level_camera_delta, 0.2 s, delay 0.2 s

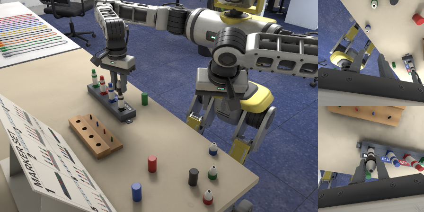R -135 476 796, 0 100 0, -89 0 46, 25. L 148 391 565, 4 92 38, -99 0 11, 35. Base. Camera 601, 0 57 82, 100 -1 0

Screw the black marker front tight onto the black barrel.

R500517500500500500491 L500500500 B500500500
